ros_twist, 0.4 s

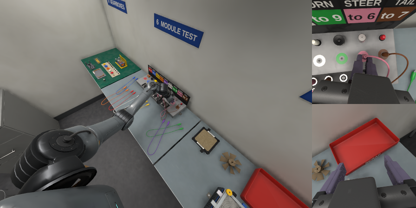R 453 -431 225, 68 -30 -67, -41 -91 0, 94. L 657 385 82, 45 -13 -88, -26 -96 0, 11. Base. Head 50 55. Camera 206 56 798, 37 45 -82, 77 -64 0

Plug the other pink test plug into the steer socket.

right_twist: {linear: {x: 0.000, y: 0.000, z: 0.000}, angular: {x: 0.00, y: 0.00, z: 0.00}}
right_gripper: {position: 0.094}
left_twist: {linear: {x: 0.001, y: 0.001, z: -0.012}, angular: {x: 0.00, y: 0.00, z: 0.00}}
left_gripper: {position: 0.000}
cmd_vel: {linear: {x: 0.000, y: 0.000}, angular: {z: 0.000}}
head: {pan: 0.00, tilt: 0.00}
